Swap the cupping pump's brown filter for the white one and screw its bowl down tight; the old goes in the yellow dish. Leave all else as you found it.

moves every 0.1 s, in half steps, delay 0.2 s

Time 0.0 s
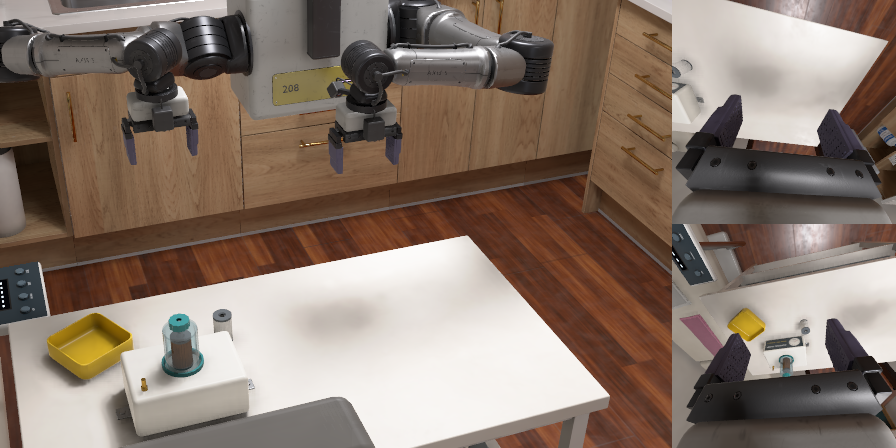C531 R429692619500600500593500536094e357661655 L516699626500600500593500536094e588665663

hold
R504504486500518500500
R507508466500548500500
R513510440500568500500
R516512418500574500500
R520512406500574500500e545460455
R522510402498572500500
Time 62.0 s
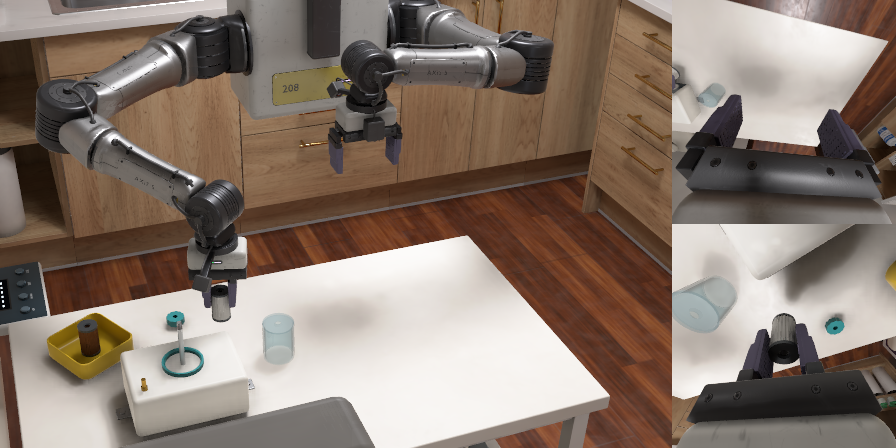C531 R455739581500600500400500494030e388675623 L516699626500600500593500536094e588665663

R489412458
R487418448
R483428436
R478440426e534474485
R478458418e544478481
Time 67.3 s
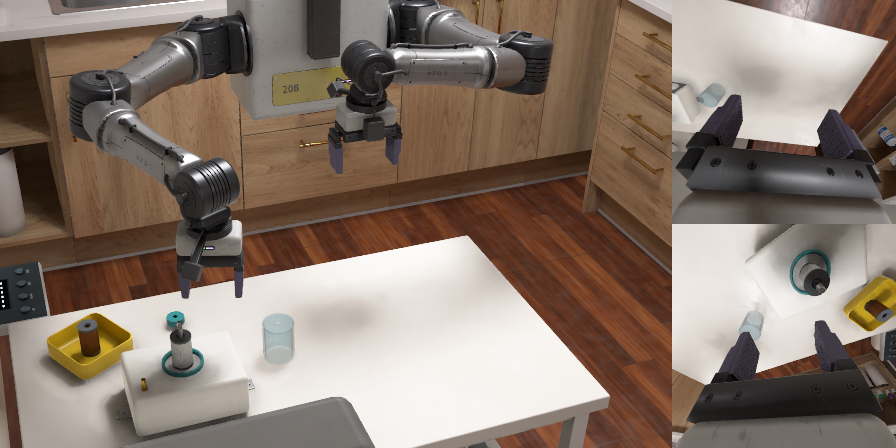C531 R459717555499600500400499494070e405668616 L516699626500600500593500536094e588665663

R565548555e518508494
R561556549
R551568541
R537568529
R520560518
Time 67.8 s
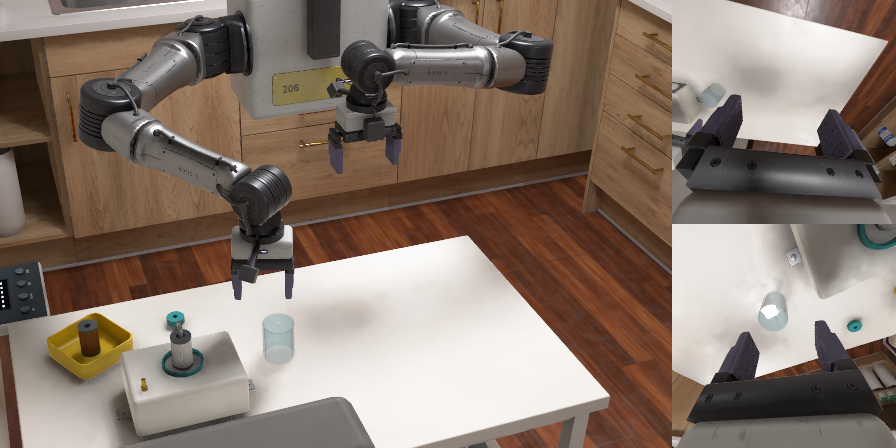C531 R477729569499600500400499494070e409671614 L516699626500600500593500536094e588665663

R508542508
R502520502
hold
hold
hold
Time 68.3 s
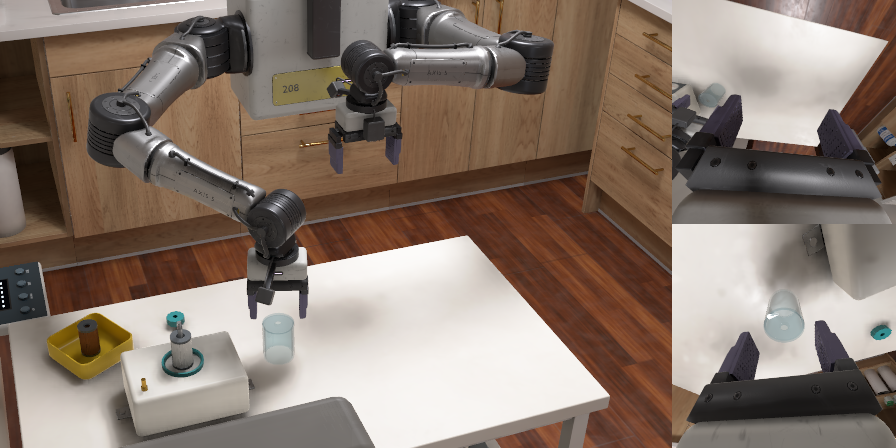C531 R481740572500600500400500494070e412677613 L516699626500600500593500536094e588665663

R498526500
R498550500
R500558500
R502550500e508518500
R500530500
hold
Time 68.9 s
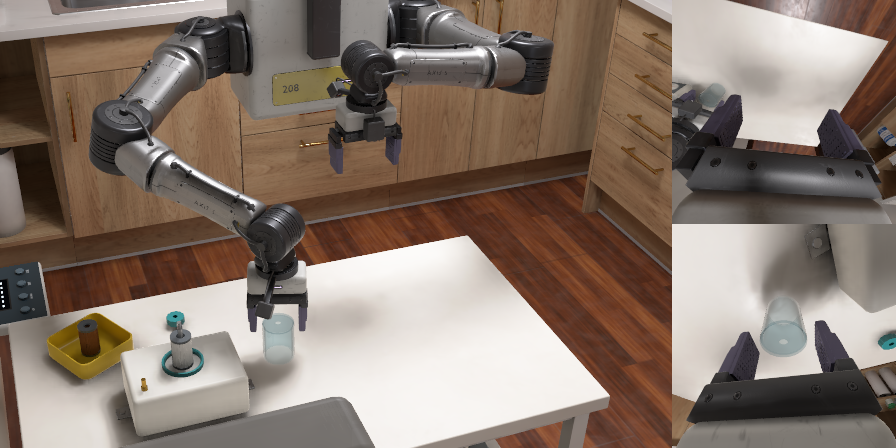C531 R480749572500600501400500494070e413682613 L516699626500600500593500536094e588665663

hold
R500500500
R500500500498500500480
hold
hold
hold
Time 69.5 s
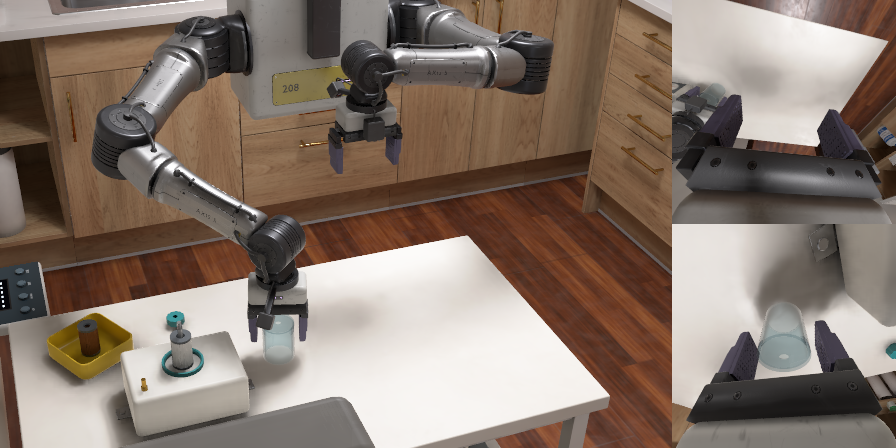C531 R481752572500600500400500494070e414683613 L516699626500600500593500536094e588665663

hold
hold
R500496500
R500480500500500500496
R500460498
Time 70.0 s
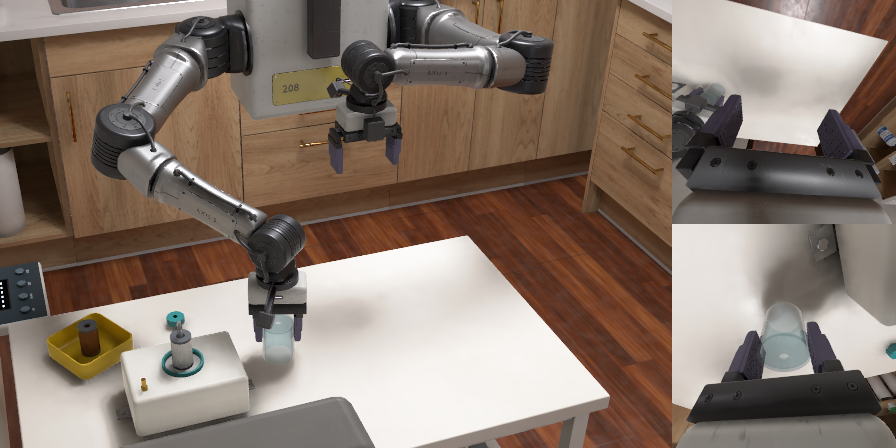C531 R480752572500600500400500494053e414683613 L516699626500600500593500536094e588665663

R494434494
R488414490
R478406480e484452504
R467408473
R459414467
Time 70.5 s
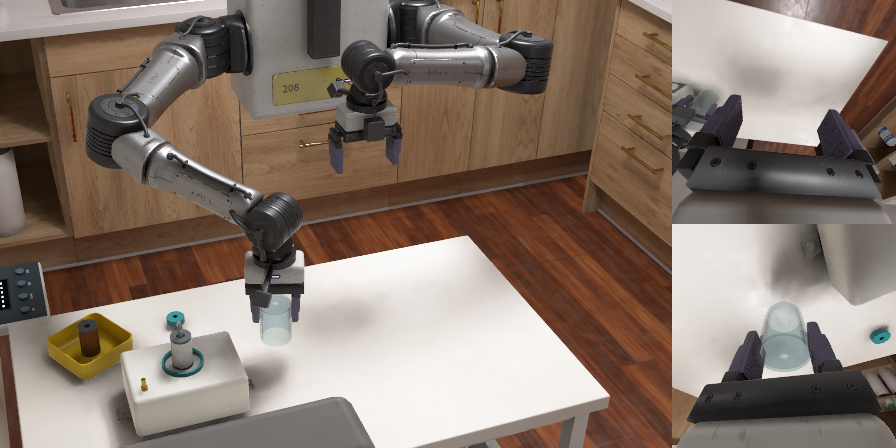C531 R479739571500600499400500494053e411677614 L516699626500600500593500536094e588665663

R453420463
R449426457
R445430453
R439436449500500500500e492472506
R435444447e498472504
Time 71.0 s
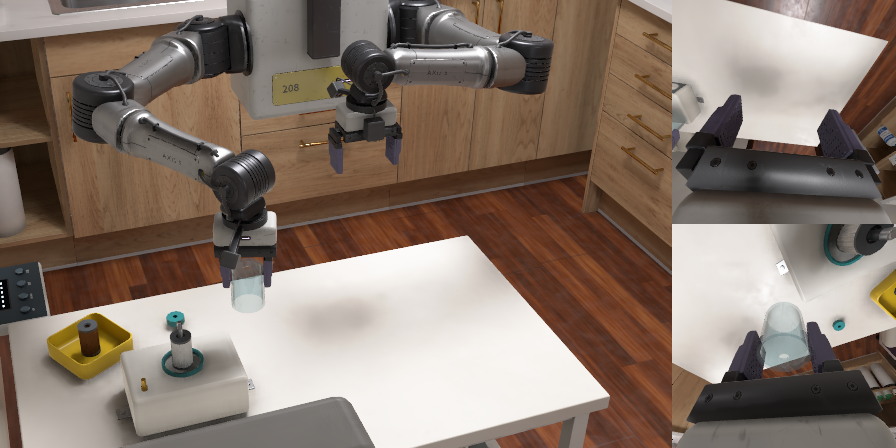C531 R468717562500600500400500494053e406667616 L516699626500600500593500536094e588665663

R435458445
R437474447
R447494457
R461516469
R478532480
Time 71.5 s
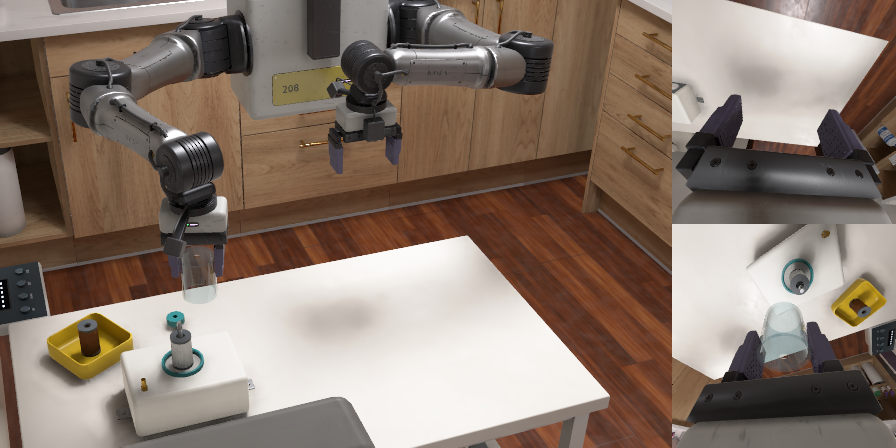C531 R451703548500600500400500494053e406663616 L516699626500600500593500536094e588665663

R490538490
R496526496
hold
hold
hold
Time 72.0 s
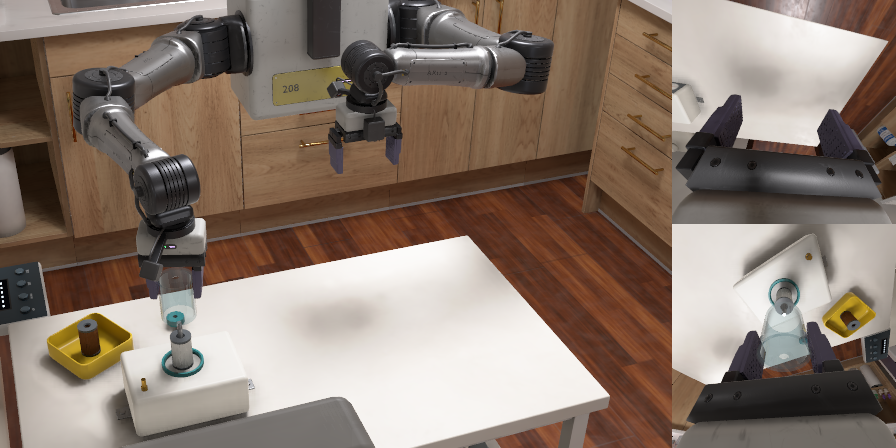C531 R445710543500600500400500494053e407666615 L516699626500600500593500536094e588665663

R500522500
R500548500
R500564502e496522500
R500566502
R500560500
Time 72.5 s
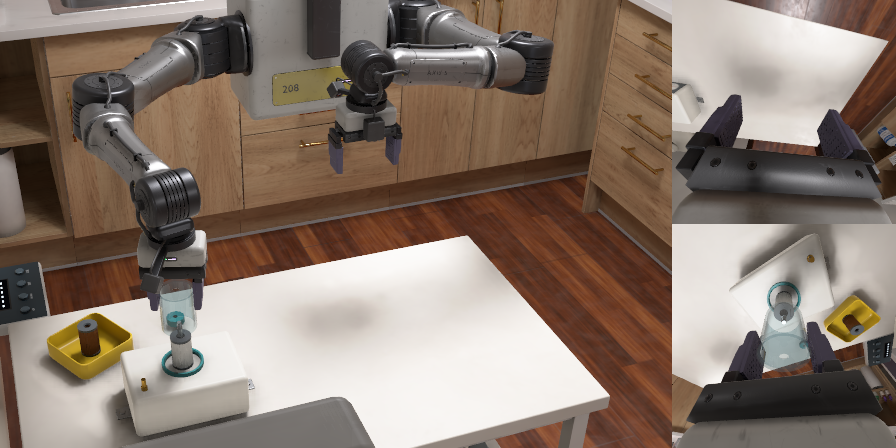C531 R445717543500600500400500494053e407669615 L516699626500600500593500536094e588665663

R500552498
R500540498
R500528500
R500522500
R500520500
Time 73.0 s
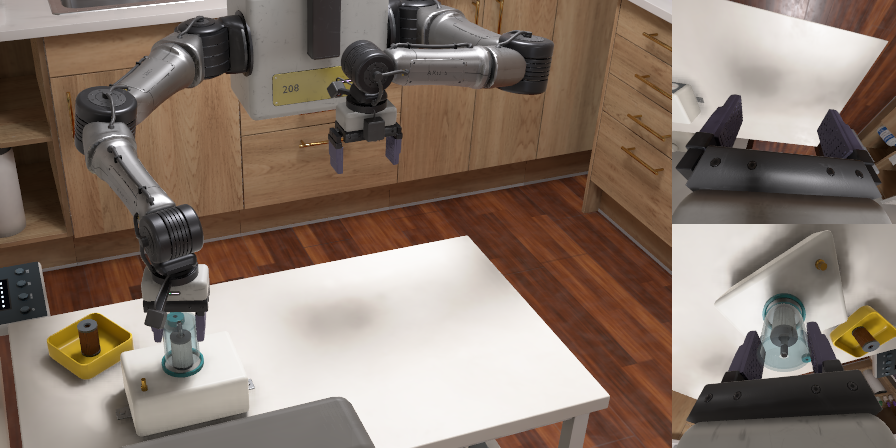C531 R445731543500600500400500494053e407675615 L516699626500600500593500536094e588665663

R500512500
hold
R500502500
hold
R500502500500500500517
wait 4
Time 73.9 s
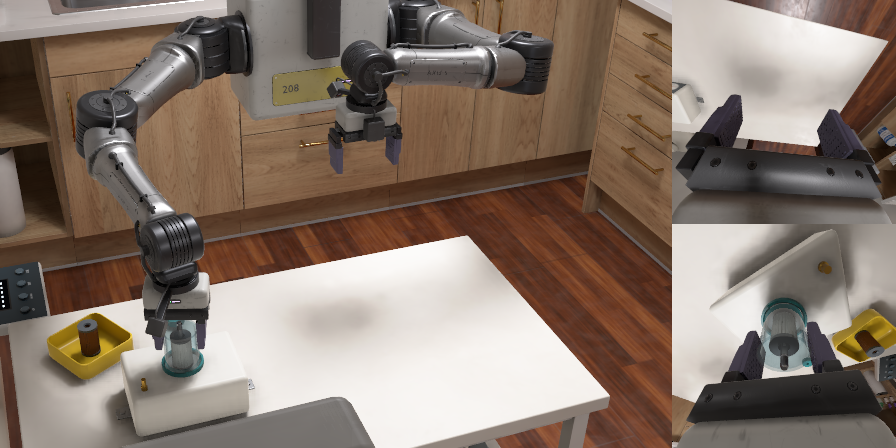C531 R445734543500600500400500494053e407677615 L516699626500600500593500536094e588665663

hold
R500496500
R500480500
R500462500
R500444500
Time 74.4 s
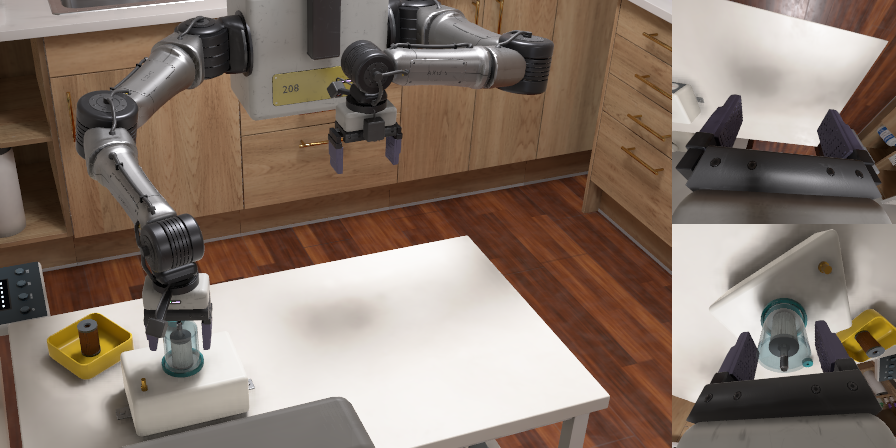C531 R445734543500600500400500494070e407677615 L516699626500600500593500536094e588665663

R500438502e496466502
R496444510500498500500
R492458522
R489478544500498500500
R485492566
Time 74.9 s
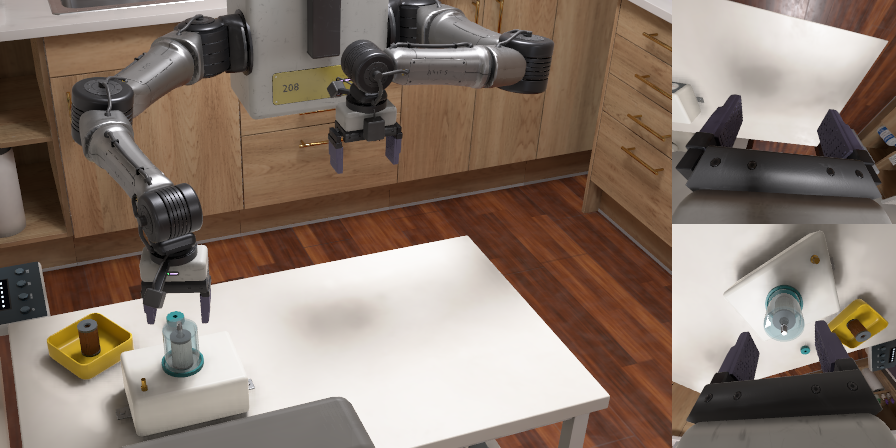C531 R445720544500600500400500493070e405670616 L516699626500600500593500536094e588665663

R480508582502498500500
R478522591502498500500e423502542
R478534591502496500500
R478544589
R480552584
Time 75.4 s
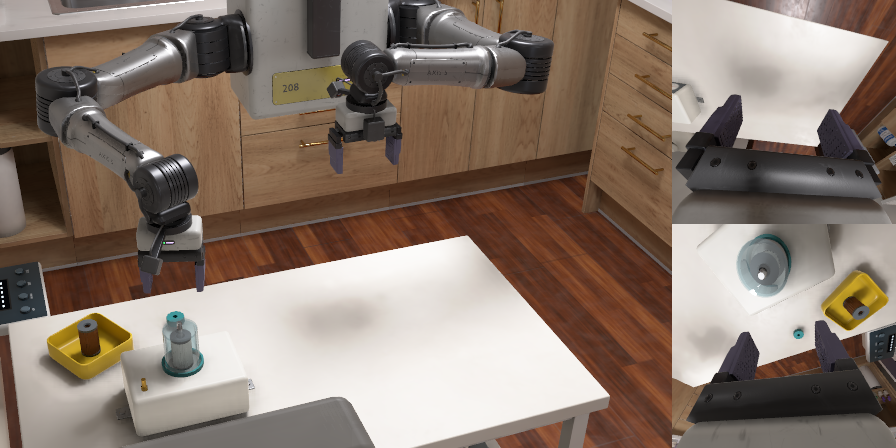C531 R440719562500600500400499492070e388669624 L516699626500600500593500536094e588665663

R482560578500498498500
R484568572
R485574564502498500500
R487580550502496500500e478516518
R491582536
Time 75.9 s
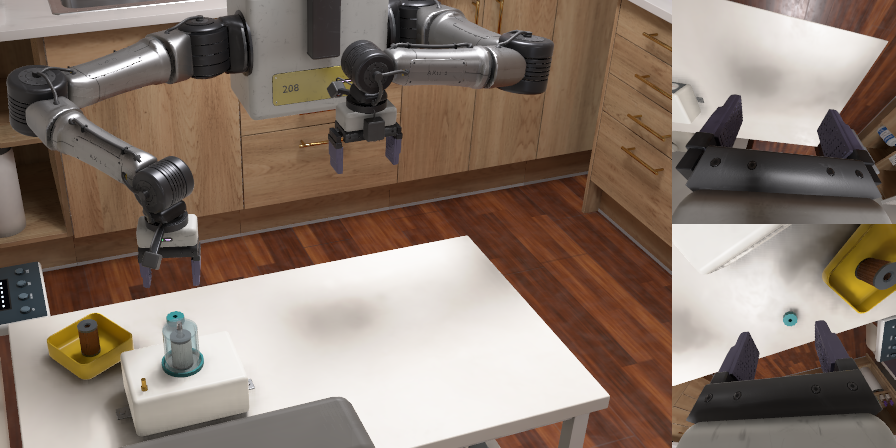C531 R435734583500600499401500490070e373675635 L516699626500600500593500536094e588665663

R494570522500498500500
R498552512500498500500
R500526504
hold
hold
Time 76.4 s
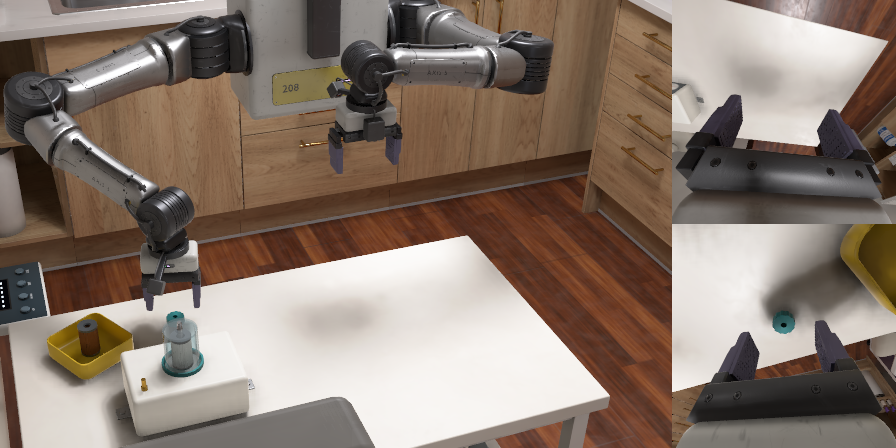C531 R433753592500600500401500487070e370680637 L516699626500600500593500536094e588665663

hold
R500518498500500500476
R500538498
R500544500
R500536500
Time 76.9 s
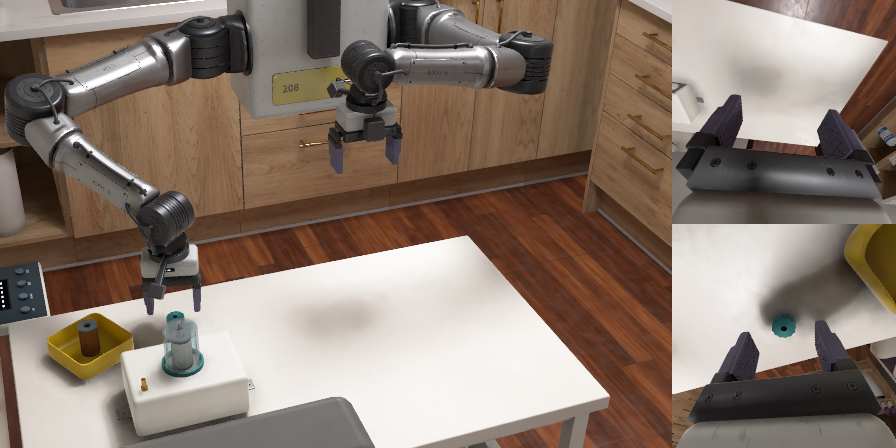C531 R433755592500600500401500487070e370681637 L516699626500600500593500536094e588665663

R500520500
hold
hold
hold
R500500500500500500477
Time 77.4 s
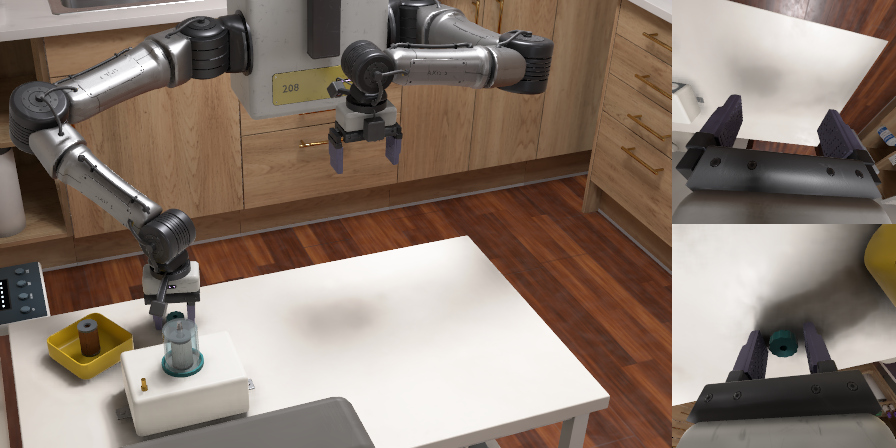C531 R433762592500600500401500487046e372683636 L516699626500600500593500536094e588665663

hold
hold
hold
hold
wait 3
R500490500
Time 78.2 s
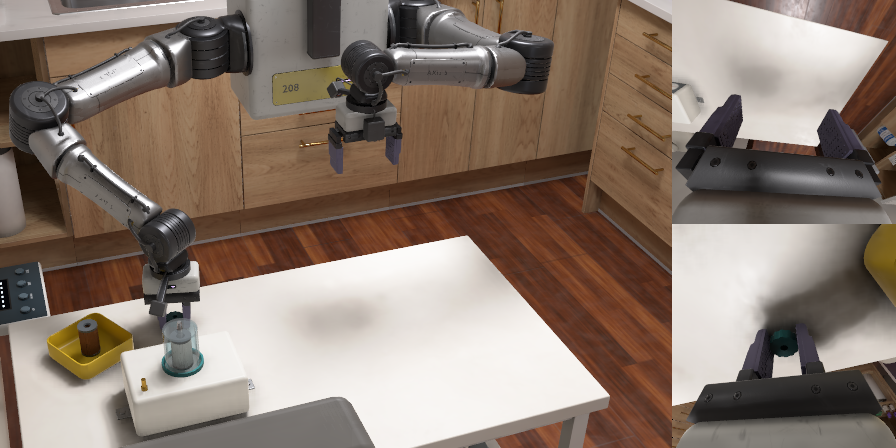C531 R433763592500600500401500487030e372683636 L516699626500600500593500536094e588665663

R500470500500500500490
R502446496
R502422492
R504408482500502500500e494466502
R505406470
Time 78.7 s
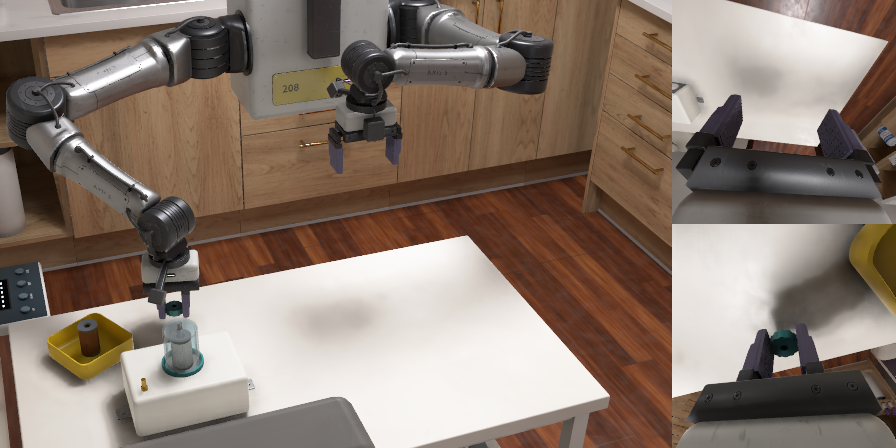C531 R433754592500600500401500487030e371682637 L516699626500600500593500536094e588665663

R511410458
R515414448500502500500
R517422438
R516430428500502502500
R518440420500502502500
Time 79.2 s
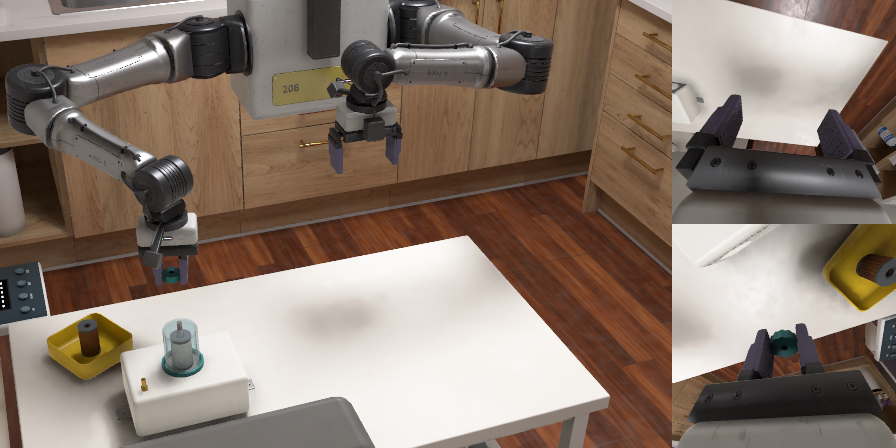C531 R436730581501600500401500489030e373674635 L516699626500600500593500536094e588665663

R522448415500502500500e561474459
R522460411
R522470406498502500500
R522488412
R520504422498502500500
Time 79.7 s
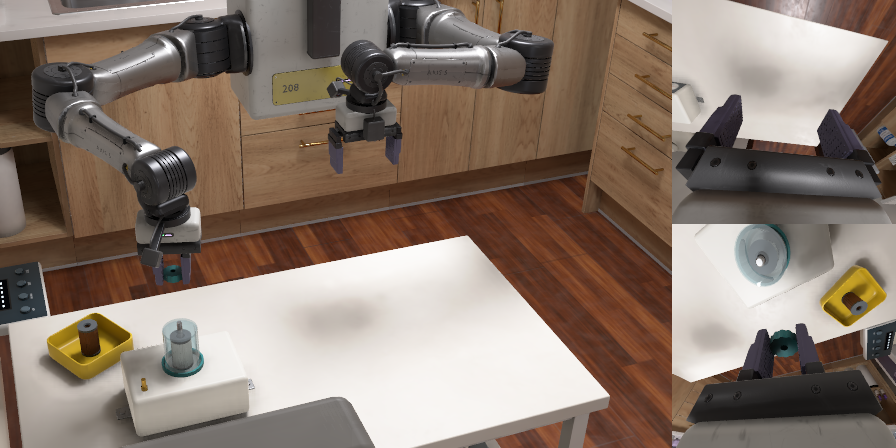C531 R441716559500600501400500490030e388668624 L516699626500600500593500536094e588665663

R513520442
R507532466500502502500
R502532484
R500516494498502500500
R500504498
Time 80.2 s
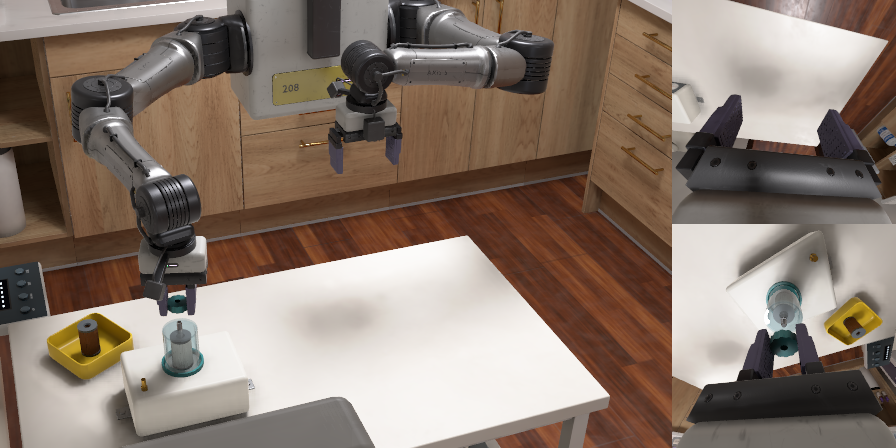C531 R445719543500600501400500492030e406670615 L516699626500600500593500536094e588665663

hold
hold
R500514502
R500526502
R498528502e500506498
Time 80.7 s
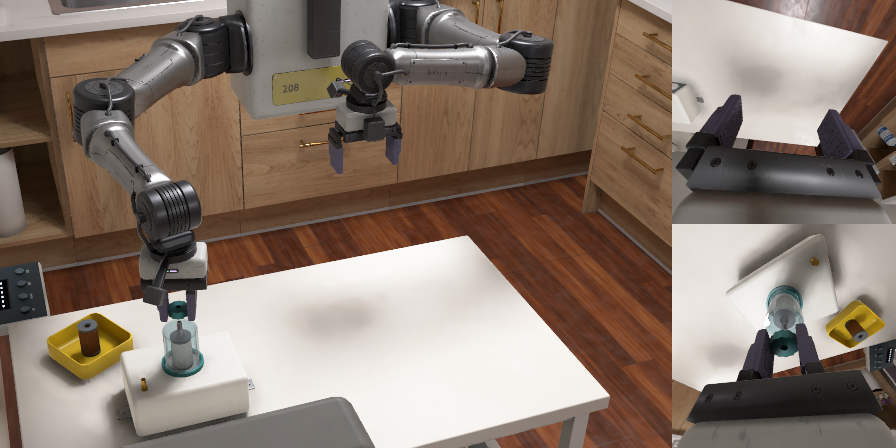C531 R445720543500600500400500492030e407671615 L516699626500600500593500536094e588665663

R500522502
R500512500
hold
hold
R500506502502544500500
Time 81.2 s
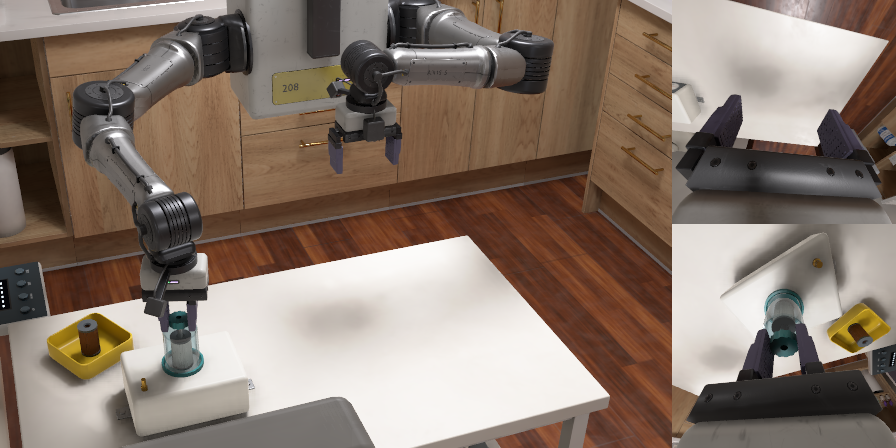C531 R445725543500600500400500493030e406673615 L516699626500600500593500536094e588665663

R500506502502590500500
R500506502500608500500e502498498
R500504502500608500500
R500504500500610500500
R502504500500610500500e502494502
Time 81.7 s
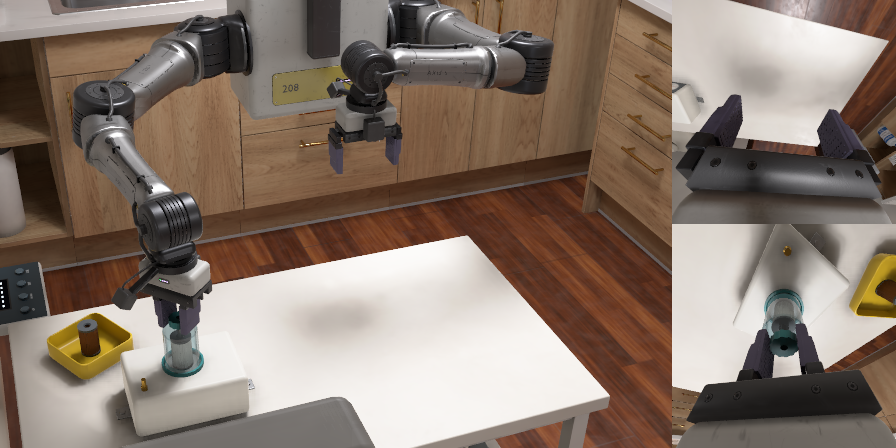C531 R445725543500600500414500551030e406672615 L516699626500600500593500536094e588665663

R502504500500610500500
R502504500500610500500
R500504500500610500500
R500504500500610500500e502494500
R502504500500610500500
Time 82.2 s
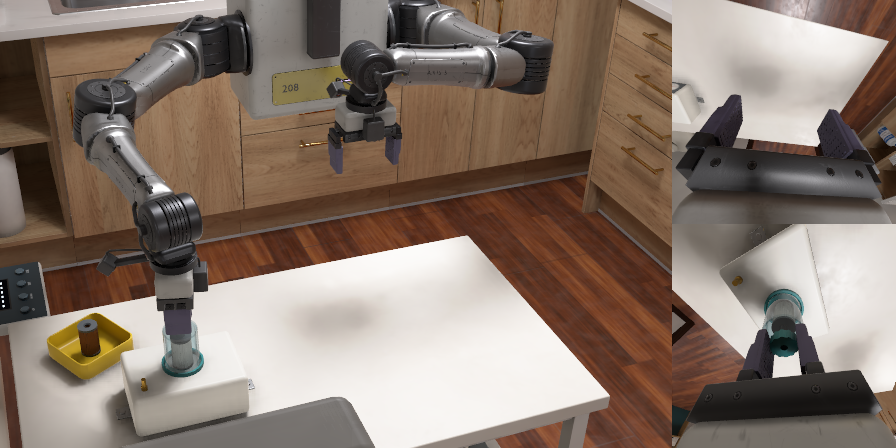C531 R445725543500600500497500600030e407672615 L516699626500600500593500535094e588665663

R502504500500610500500
R502504500500610500500
R500504500500610500500e502496498
R500504500498610500500
R500504498498610500500
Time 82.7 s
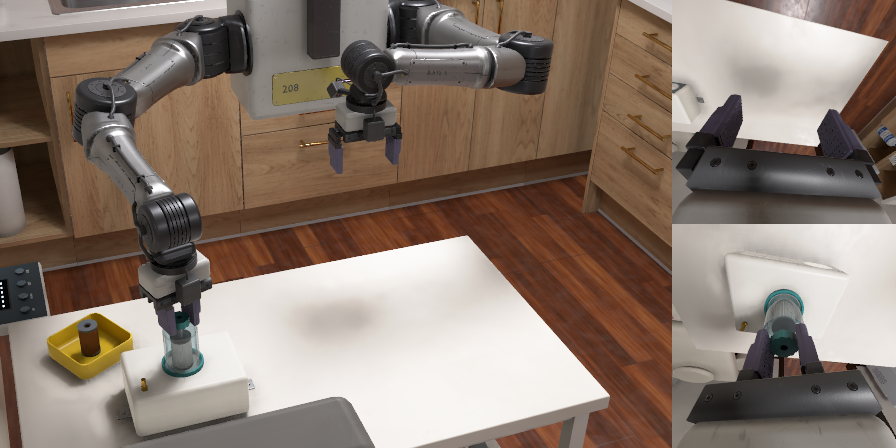C531 R445725543500600500583500555030e407671615 L516699626500600500593500536094e588665663

R500504498500610500500e504494500
R500504498500610500500
R500504498500610502500
R500504498500610502500
R500504498500610500500
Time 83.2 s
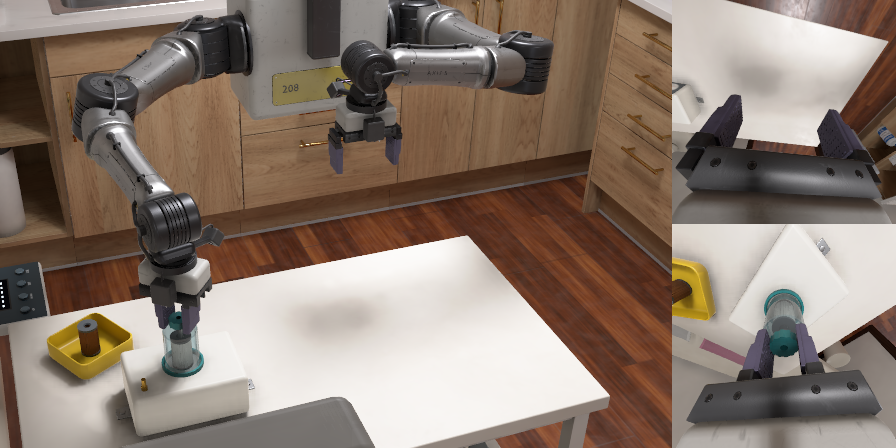C531 R445725543500600500591500460030e407669615 L516699626500600500593500536094e588665663

R500504498500610500500e504494498
R500504498500610502500
R500504498500610502500
R500504498500610500500e502498500
R500504498500602500500
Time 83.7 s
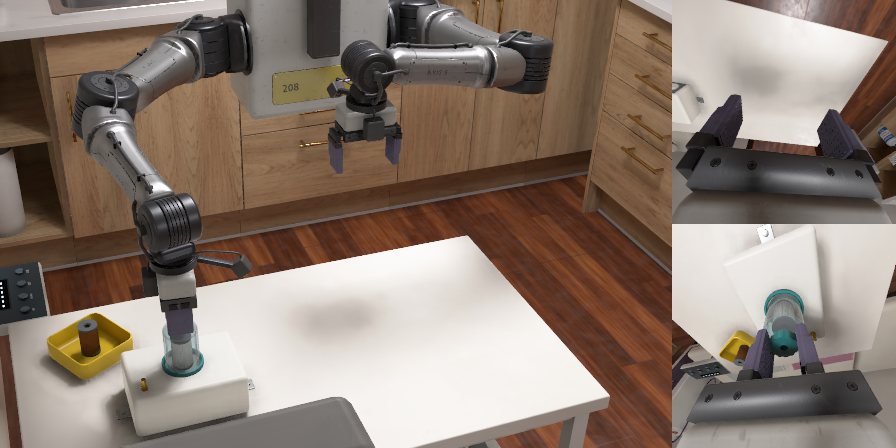C531 R445725543500600500515500401030e407668615 L516699626500600500593500536094e588665663

R500504500500566502500
hold
hold
hold
R500500500500500500500
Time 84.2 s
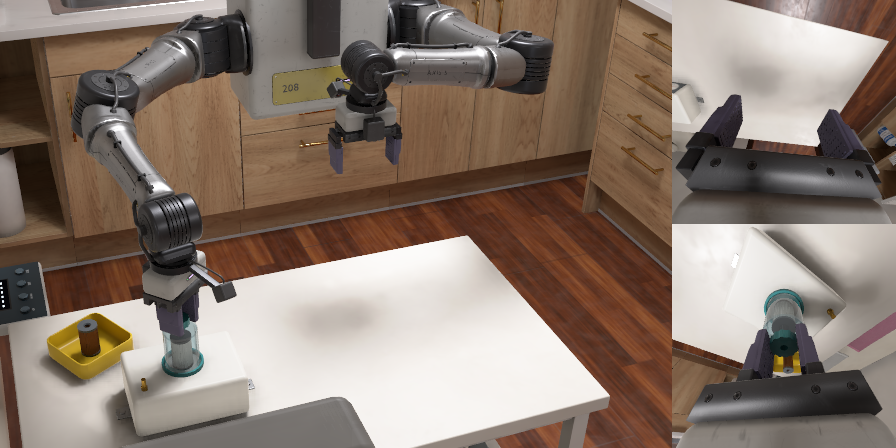C531 R445725543500600500457500410030e407668615 L516699626500600500593500536094e588665663

hold
hold
hold
R500500500500500500512
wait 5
R500500500500484500500
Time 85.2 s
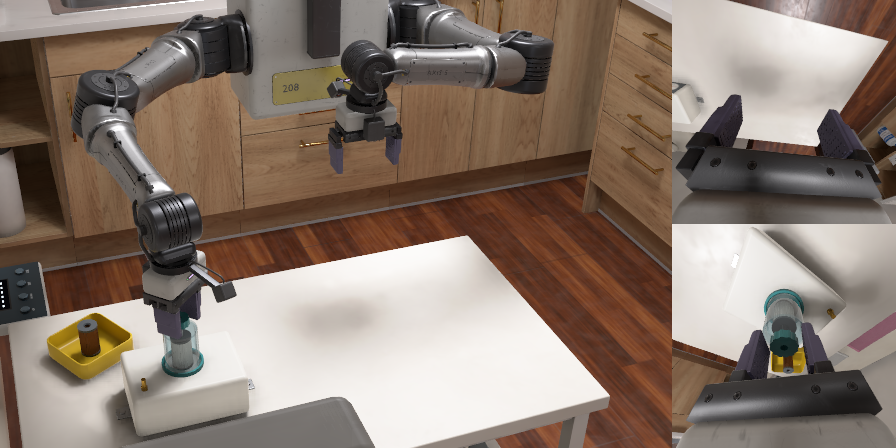C531 R445725543500600500457500410042e407668615 L516699626500600500593500536094e588665663

R500502500500444500500
R500502500502408500500
R500502500502394500500e504504498
R500502500500392500500
R500500500500392500500
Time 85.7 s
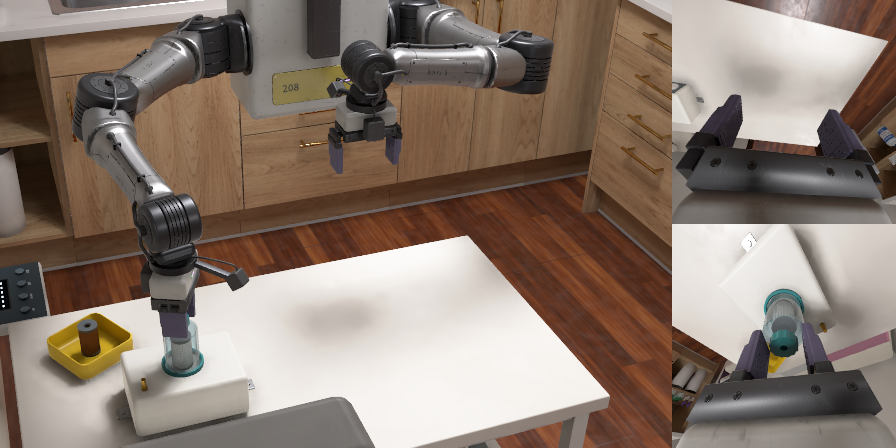C531 R445725543500600500503500400042e407669615 L516699626500600500593500536094e588665663

R500500500500390500500e500502500
R500500500500390500500
R500498500500392500500
R500500500500392500500
R500500500500392500500e500500500
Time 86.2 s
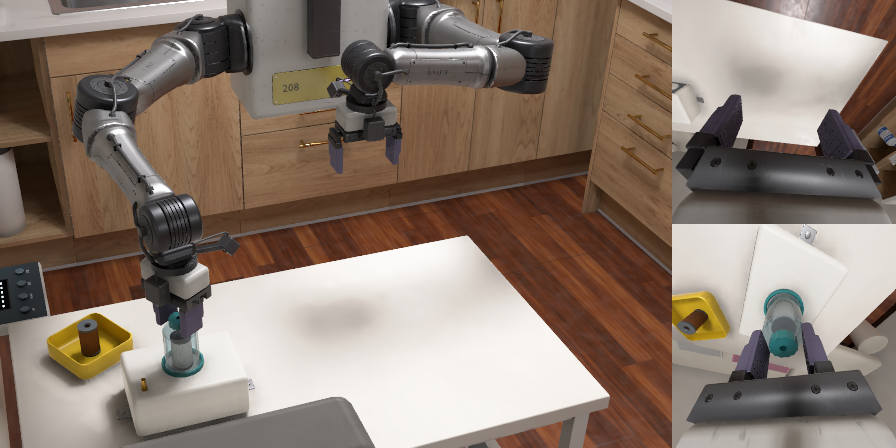C531 R445726543500600500586500449042e407670615 L516699626500600500593500536094e588665663

R500502500500392500500
R500500498500392500500
R500500500500392500500
R500500500500392500500e500500500
R500500500500392500500
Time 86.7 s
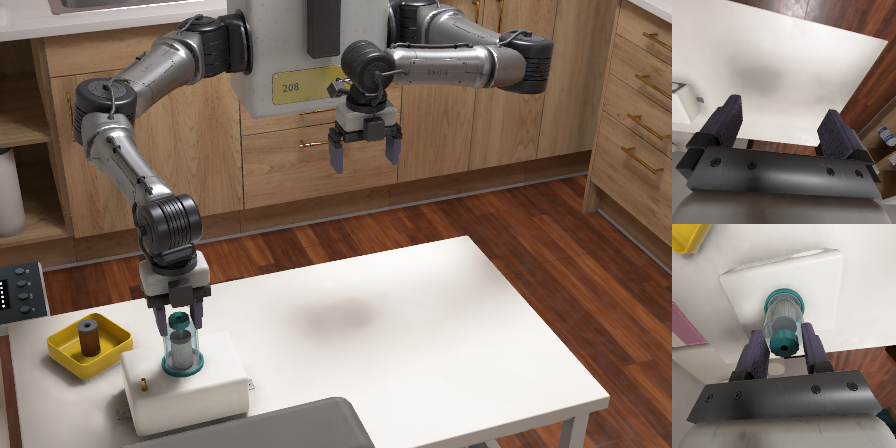C531 R445726543500600500589500545042e407671615 L516699626500600500593500536094e588665663

R500498500500392500500
R500500500500392500500e500500500
R500500500500392500500
R500498500500390500500
R500500500500390500500
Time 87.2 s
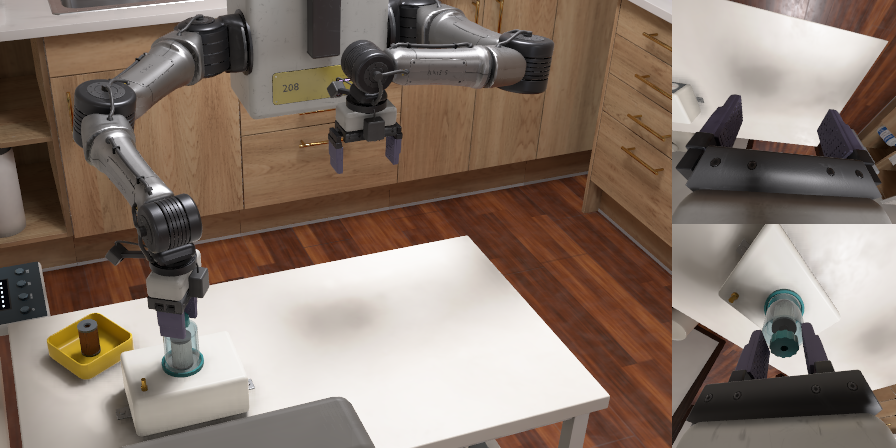C531 R445726543500600500510500600042e407672615 L516699626500600500593500536094e588665663

R500500500500392500500e502502498
R500500500500392500500
R500498500500392500500
R500500500500392500500e502498498
R500500500500392500500
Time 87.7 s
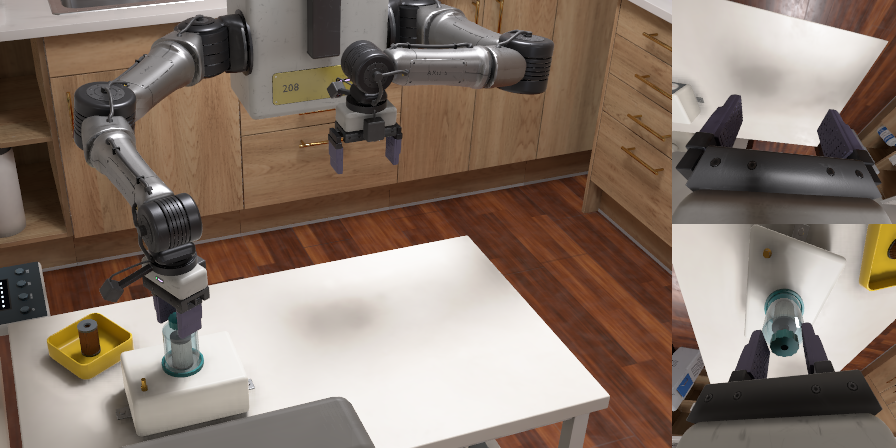C531 R445725543500600500421500561042e407673615 L516699626500600500593500536094e588665663

R500500500500408500500
R500502500500450500500
R500500500500484500500
hold
hold
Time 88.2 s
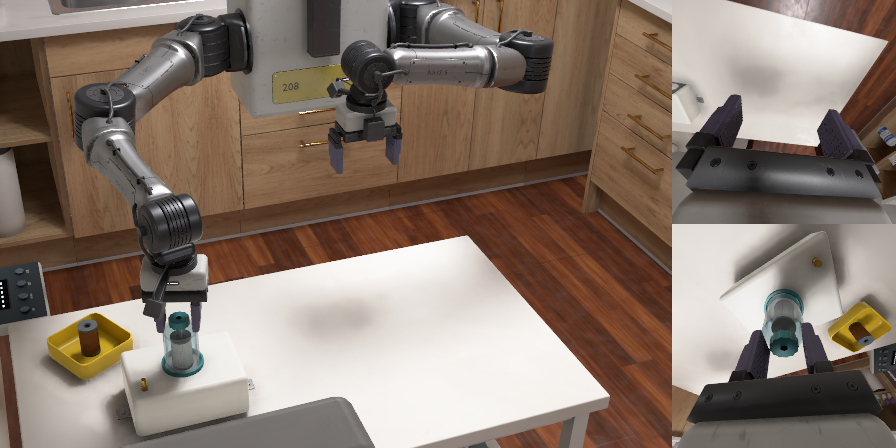C531 R445725543500600500400500493042e407673615 L516699626500600500593500536094e588665663

R500500500500502500481
hold
hold
hold
hold
hold
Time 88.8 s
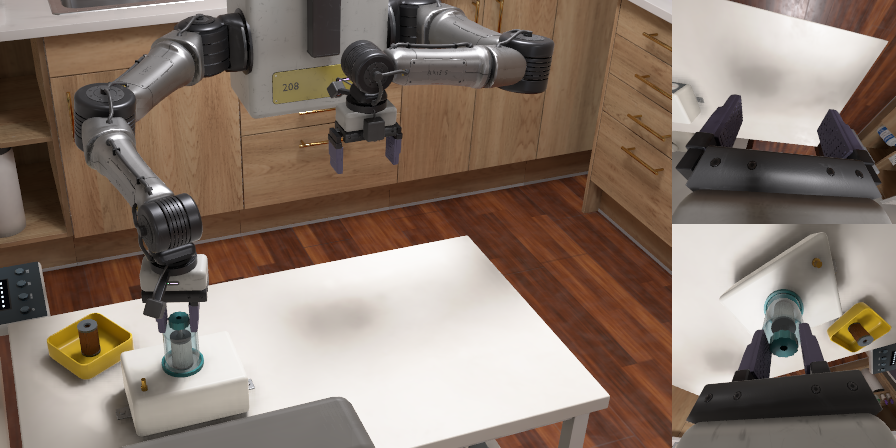C531 R445725543500600500400500493032e407673615 L516699626500600500593500536094e588665663

R500500500500516500500
R500500500500558500500
R500500500500592500490e500494502
R500500500500606500500
R500500500500608500500
